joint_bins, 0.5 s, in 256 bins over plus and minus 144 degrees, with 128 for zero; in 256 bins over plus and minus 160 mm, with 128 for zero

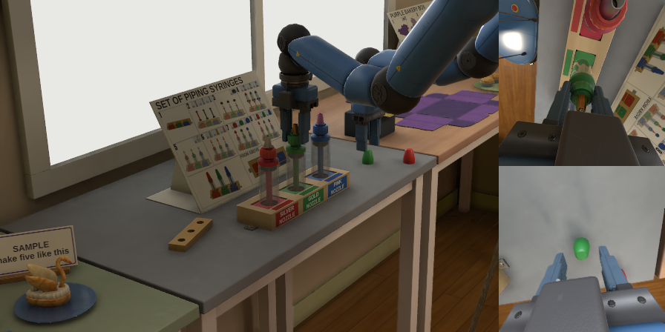R joints 8 31 57 0 -88 -6, 608 -289 915, -1 0 -100, -4 -100 0, 53. L joints -17 33 74 0 -107 111, 599 63 1027, 0 0 -100, 100 7 0, 35. Torso joints 817. Base. Camera -394 1478 1554, 59 -74 -33, -79 -62 -3

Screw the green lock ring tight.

128 128 128 128 128 128 143 128 128 128 128 128 74 0 128 128 128 128
